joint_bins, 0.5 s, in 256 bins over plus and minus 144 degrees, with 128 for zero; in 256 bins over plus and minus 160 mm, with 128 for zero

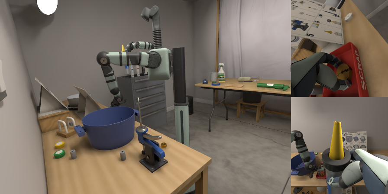R joints 165 62 34 114 17 -49 -13, 402 -151 482, -39 66 -64, 87 50 -1, 46, tips 13 9 104, 18 67 105, 3 68 105, -11 64 102. L joints 104 28 11 118 -6 45 -42, 421 210 17, -1 1 -100, -99 17 1, 41, tips 12 -12 104, 20 -65 105, 5 -65 105, -8 -36 47. Torso joints 761. Base. Camera -138 1181 433, 26 -93 -24, -96 -24 -10

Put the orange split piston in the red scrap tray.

128 128 128 128 128 128 128 99 128 128 128 128 128 128 128 128 128 128 128 128 139 129 126 135 131 124 127 179 128 135 128 128 121 128 128 120 128 128 129 130 128 128 128 128
